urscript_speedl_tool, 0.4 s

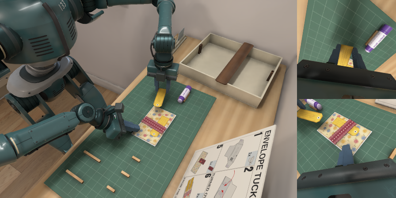R -44 639 441, 74 65 20, 28 -3 -96, 0. L 58 601 606, 3 100 -1, 96 -3 -27, 33. Base. Camera 665, 0 74 67, 100 0 0

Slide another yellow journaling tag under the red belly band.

speedl(in_tool([0.000, 0.000, 0.000, 0.00, 0.00, 0.00]), a=5) # right
rq_move(254) # right
speedl(in_tool([-0.055, 0.037, 0.031, -0.01, -0.01, 0.58]), a=5) # left
rq_move(183) # left
set_base([0.000, 0.000, 0.000])
